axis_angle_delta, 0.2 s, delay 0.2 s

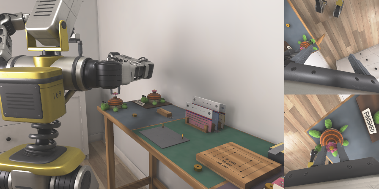R 533 -93 98, 0 1 -100, 33 -94 0, 33. L 389 108 317, 0 0 -100, 0 100 0, 110. Base. Camera -662 -463 383, 96 16 -23, 17 -99 0

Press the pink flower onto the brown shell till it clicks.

right position: 0.0 0.0 -1.3; gripper: 2.3
